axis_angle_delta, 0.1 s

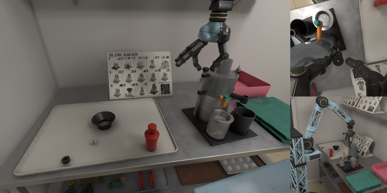R 600 -97 294, 0 0 -100, 39 92 0, 34, tips 0 -30 176, 30 125 157, 0 27 178, -30 124 157. Camera 83 333 500, 83 -24 -51, -28 -96 1

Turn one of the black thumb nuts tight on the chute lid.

position: 0.0 0.0 0.0; rotation: 0.00 0.00 1.00 23.0; gripper: 3.4; thumb: 0.0 0.0 0.0; middle: 0.0 0.1 0.0; ring: 0.0 0.0 0.0
